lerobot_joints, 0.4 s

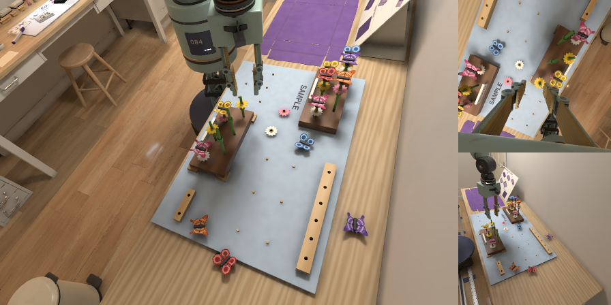R joints -23 30 121 -1 29 24, 611 242 1000, 0 -1 -100, -1 -100 1, 52. Torso joints 158. Base. Camera 1179 317 1531, -53 -17 -83, -7 99 -15
{"j1.pos": -22.8, "j2.pos": 29.8, "j3.pos": 121.2, "j4.pos": -0.7, "j5.pos": 29.0, "j6.pos": 23.9, "grip.pos": 29, "t1.pos": 157.7, "forward.pos": 0.0, "left.pos": 0.0, "turn_left.pos": 0.0}

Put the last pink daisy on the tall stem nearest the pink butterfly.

{"j1.pos": -29.9, "j2.pos": 34.5, "j3.pos": 120.4, "j4.pos": 0.4, "j5.pos": 24.9, "j6.pos": 10.3, "grip.pos": 29, "t1.pos": 157.6, "forward.pos": -0.1, "left.pos": 0.1, "turn_left.pos": 0.0}
